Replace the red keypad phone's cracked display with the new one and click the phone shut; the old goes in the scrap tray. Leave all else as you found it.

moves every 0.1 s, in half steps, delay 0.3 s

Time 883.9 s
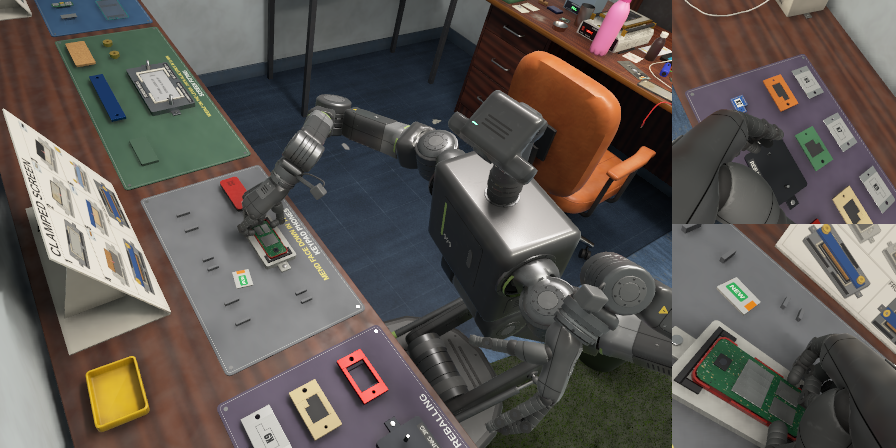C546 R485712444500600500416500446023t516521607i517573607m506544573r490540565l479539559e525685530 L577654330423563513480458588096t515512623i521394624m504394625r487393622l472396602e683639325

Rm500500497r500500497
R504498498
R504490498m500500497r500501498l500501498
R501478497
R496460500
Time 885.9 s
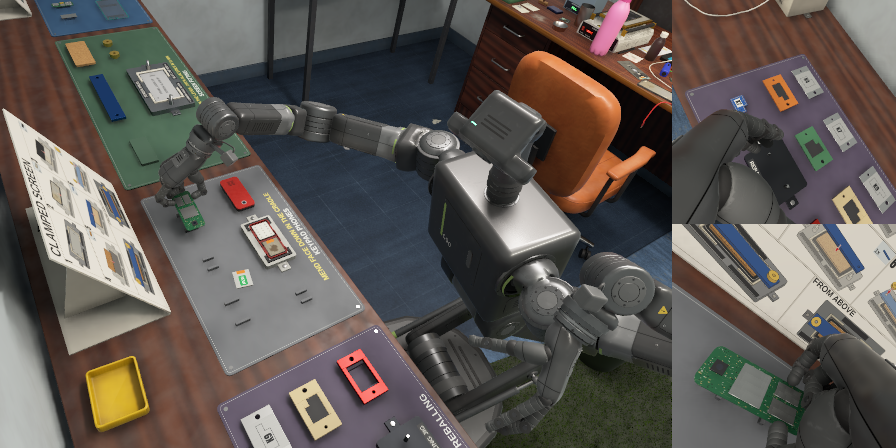C546 R437704454501600500416501446023t516521606i517573608m507545565r490542558l478542552e514681515 L577654330423563513480458588096t515512623i521394624m504394625r487393622l472396602e683639325

hold
hold
R504502500495500498500
R504504500489500496500
R504508503484500494500
R502512504483498492500
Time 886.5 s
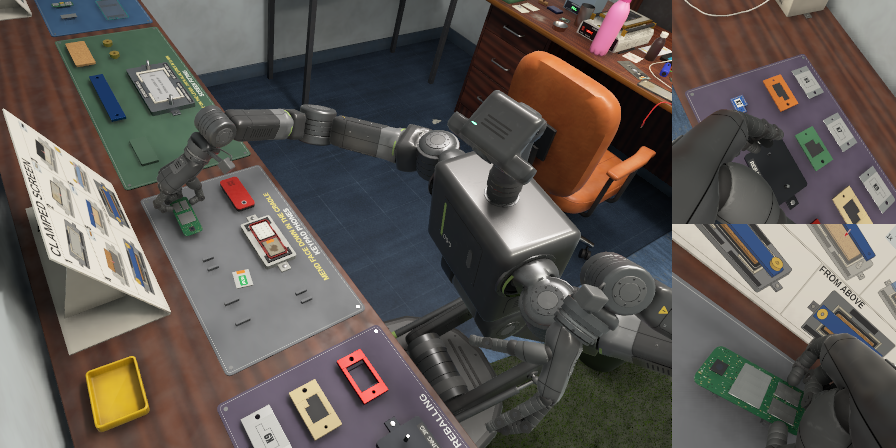C546 R436709455500600501416501446023t516521606i517573608m507545565r490542558l478542552e515683515 L577654330423563513480458588096t515512623i521394624m504394625r487393622l472396602e683639325

R501516502486498493500
R504516498489500496500
R505512497
R505506497t500503499i500497499
Rt500501500i500499500
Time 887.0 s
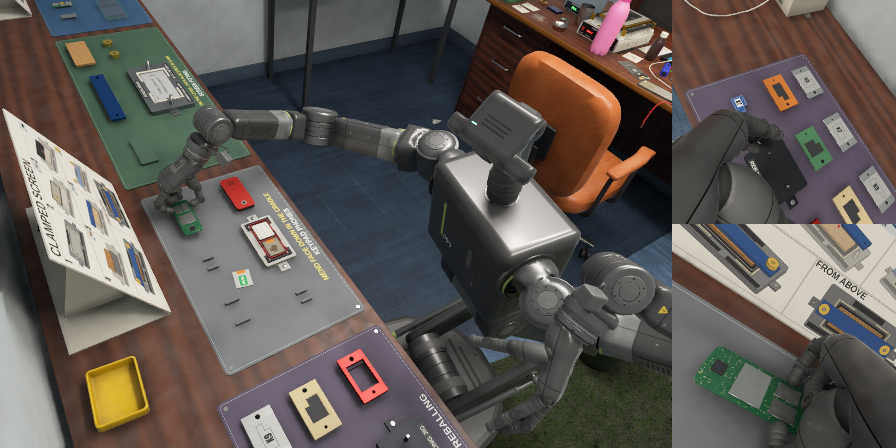C546 R436712455506599488416498446023t516521606i517573608m507545565r490542558l478542552e516686517 L577654330423563513480458588096t515512623i521394624m504394625r487393622l472396602e683639325

Rt500499500i500501500
Rt500498500
Rt499497500i500503500
Rt499497500
Rt500498500i500503500
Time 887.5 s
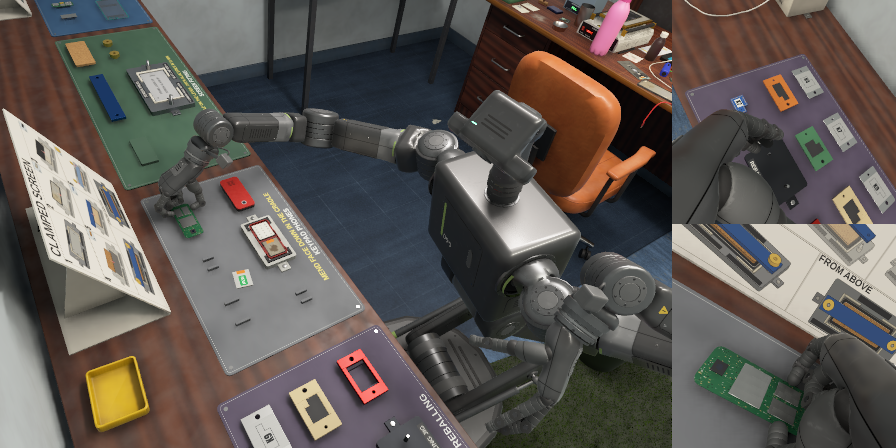C546 R437714455506599485416497446023t516521606i517573608m507545565r490542558l478542552e517687518 L577654330423563513480458588096t515512623i521394624m504394625r487393622l472396602e683639325

Rm500499504r500500503l500499502
Rm500500506r500500504l501497503
Rm500500506r500499503l501498504
Rm500500505r500500502l500499502
Rr500500502l500500502
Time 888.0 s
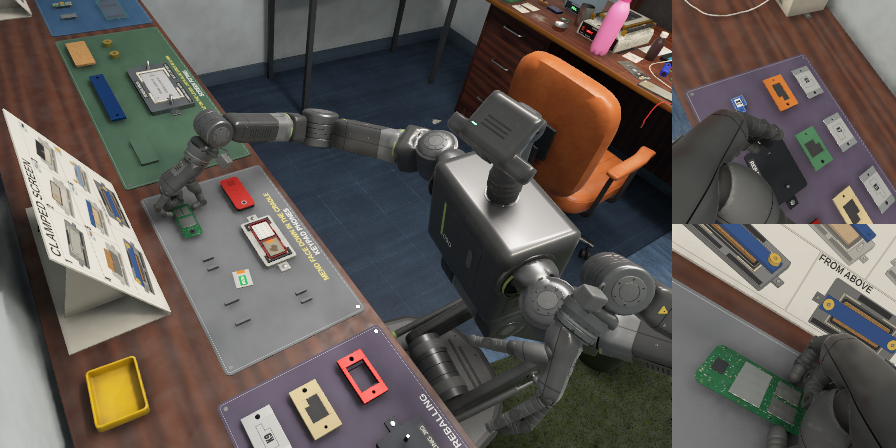C546 R437714455506599485416498446028t516517607i516576608m507544566r490541558l478541553e517687518 L577654330423563513480458588096t515512623i521394624m504394625r487393622l472396602e683639325

Rm500500502r500500502l500500502
Rr500500502
R504488498m500500501r500500502l500500502
R504474498t501503500i500497500r500499503e493486494
R513460494t500501500i500499500r500499502
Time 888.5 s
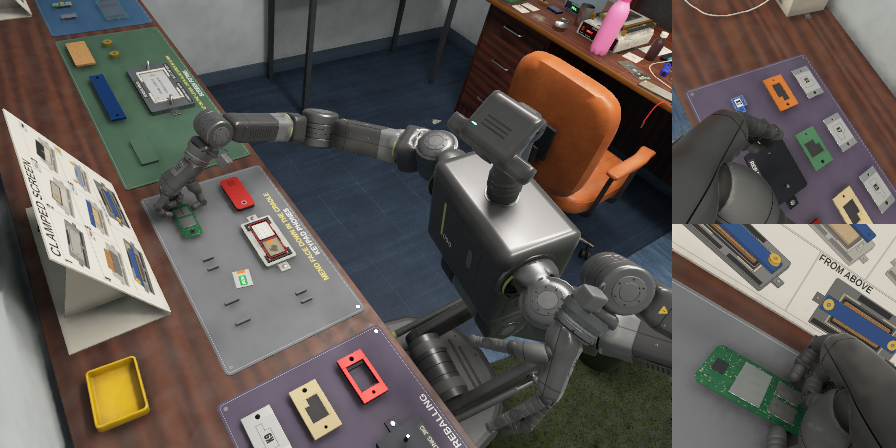C546 R437714455506599485416498446028t516517607i516577608m506544573r490541563l478539558e517687518 L577654330423563513480458588096t515512623i521394624m504394625r487393622l472396602e683639325

R526454490503500501500t500504499i500496499m500500498r500500499l501500499
R547466482504500503500t500503500i500497500m499500500r500500501l501500501
R568488475505500502500t500501500i500498500r500500499l501500500
R583498465505500502500i500499500m500500501r500500501l500500501
R594500460508500503500i500499500
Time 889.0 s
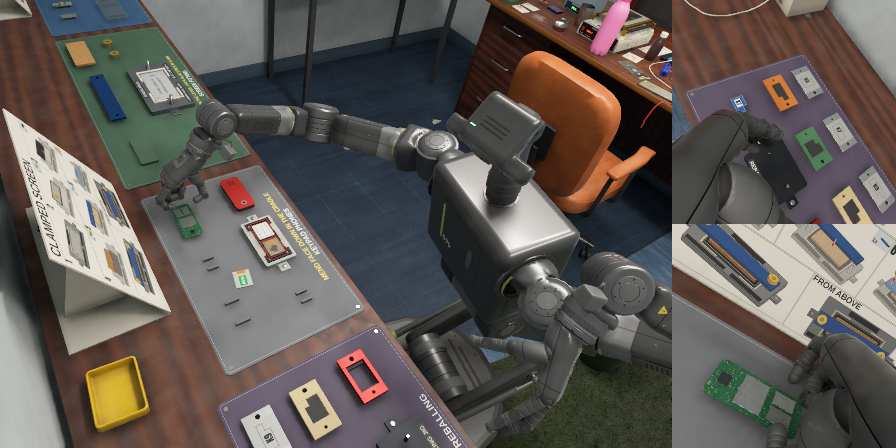C546 R440705453506599486416498446024t516520606i516574607m506544573r490540565l479539559e516684518 L577654330423563513480458588096t515512623i521394624m504394625r487393622l472396602e683640325

R599498460508500503500t500502499i500496499m501500498r500500498l500500499
R600498460507500501500t500499500i500499500m500500501r499500500l501500500
R602500459507500501500t501501500i500501500m500500501r500500501l500500501
R602500459508500503500r500500501l500500501
R598500459508500503500
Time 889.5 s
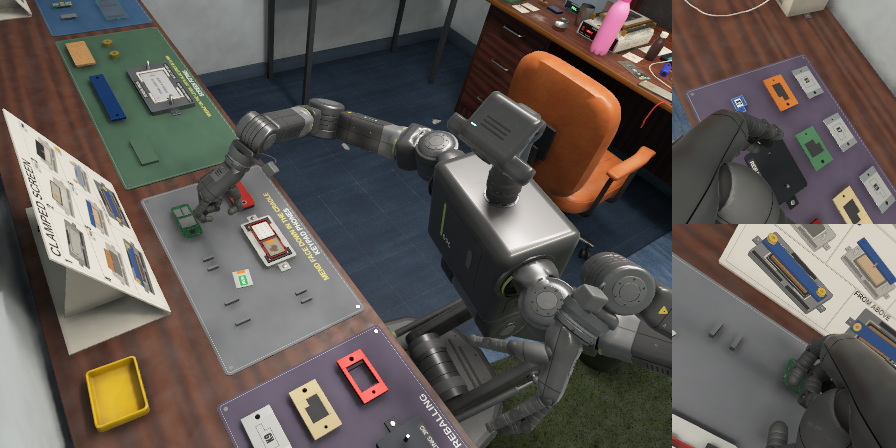C546 R463705444502600492416498446021t516521606i517570607m506544573r490540565l479539559e520684524 L577654330423563513480458588096t515512623i521394624m504394625r487393622l472396602e683639325

R590500462507500501500e490496483
R567500473504500500500
R544498481
R523500492502500499500
hold
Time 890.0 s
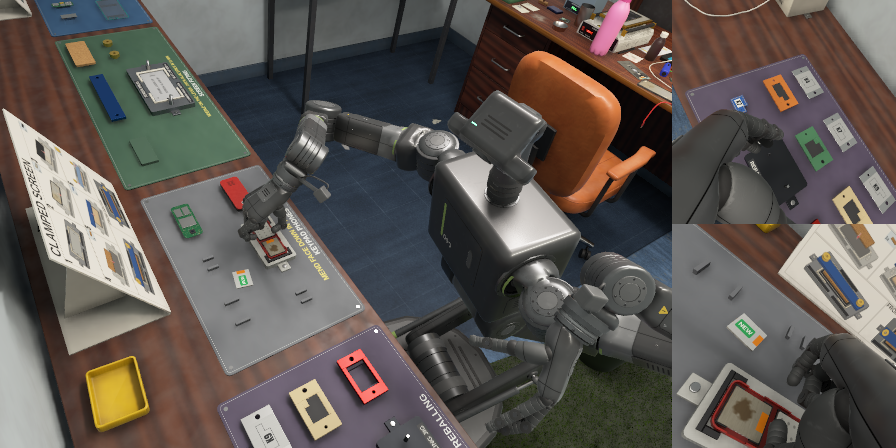C546 R489705434500600499415499447021t517522606i517572607m506544574r490540566l479539560e518684521 L577654329423563513480458588096t515512623i521394624m504394625r487393622l472396602e683639325

hold
hold
R503512496
R504526498
R504530498
R504526498
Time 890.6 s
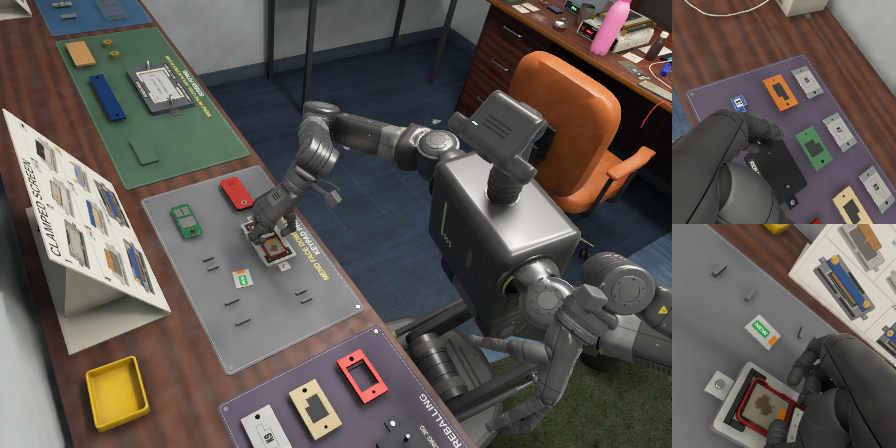C546 R492705433500600500415500447021t517522606i517572607m506544574r490540566l479539560e517683519 L577654330423563513480458588096t515512623i521394624m504394625r487393622l472396602e683639325

R504518498
R504508498
hold
hold
Rt500502500i500498500
